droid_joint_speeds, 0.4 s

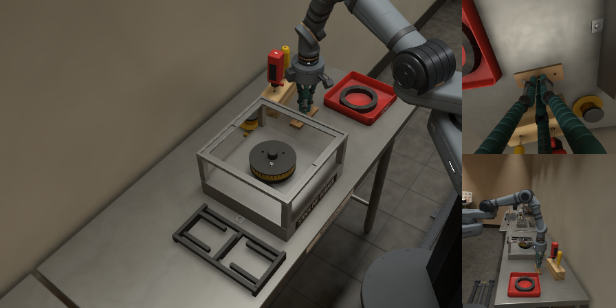R joints 26 34 62 96 -5 24 -56, 402 -406 40, 1 -1 -100, 18 98 -1, 10. Torso joints 859. Base. Camera 609 791 1087, 3 -69 -72, -100 3 -7

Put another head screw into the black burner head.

[0.00, 0.00, -0.03, 0.01, 0.00, 0.01, 0.00, 1.00, 0.000, 0.000, 0.000, 0.000]
